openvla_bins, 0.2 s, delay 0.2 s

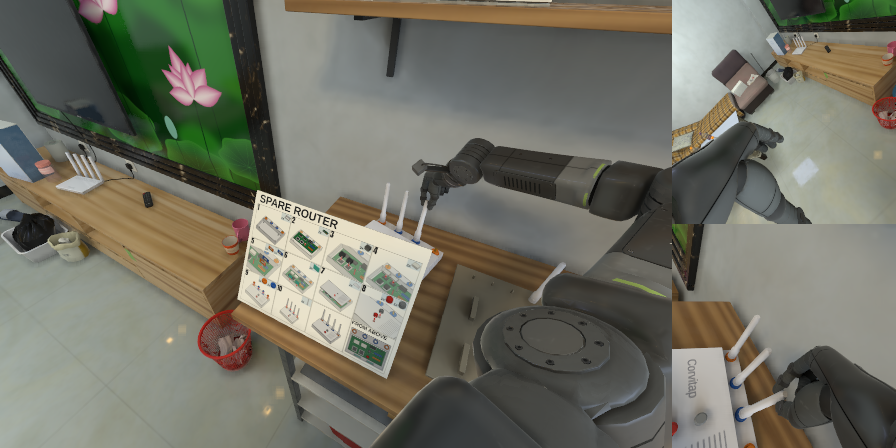R 257 -57 768, -2 73 68, -4 -68 73, 0, tips 9 38 124, 23 55 126, 6 45 70, -10 42 62, -22 40 57. L -513 235 45, -1 75 66, 76 44 -48, 96, tips 15 12 123, 21 -106 124, 4 -106 125, -13 -107 122, -28 -104 102. Base. Head -39 40. Camera 639, 1 -75 -66

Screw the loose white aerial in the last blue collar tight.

128 128 128 128 128 128 0 129 129 127 128 128 128 128 128 128 128 128 128 128 128 128 128 128 128 128 128 128 255 128 128 128 128 128 128 128 128 128 128 128 128 128 128 128 128 128 128 128 128
